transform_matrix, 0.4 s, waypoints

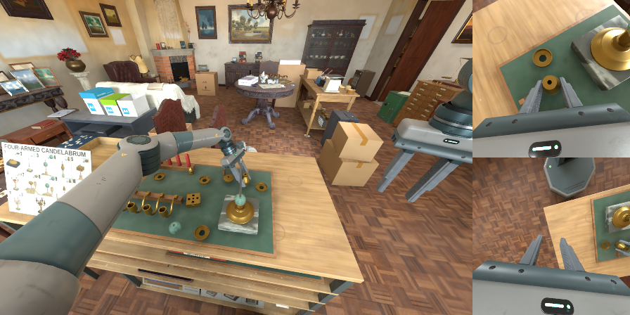R 417 -378 1148, 0 0 -100, 49 87 0, 46. L 699 -20 876, -24 -44 -86, -88 48 0, 45. Base. Camera 143 2 1445, 80 3 -60, 4 -100 0
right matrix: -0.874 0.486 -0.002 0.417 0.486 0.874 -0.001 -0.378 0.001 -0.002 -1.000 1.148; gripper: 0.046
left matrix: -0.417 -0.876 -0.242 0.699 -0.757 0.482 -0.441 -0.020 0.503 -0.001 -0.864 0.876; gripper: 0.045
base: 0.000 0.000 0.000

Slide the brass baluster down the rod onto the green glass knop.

right matrix: -0.874 0.486 -0.002 0.417 0.486 0.874 -0.001 -0.378 0.001 -0.002 -1.000 1.147
left matrix: -0.451 -0.853 -0.262 0.688 -0.738 0.522 -0.428 -0.018 0.501 0.001 -0.865 0.923; gripper: 0.035
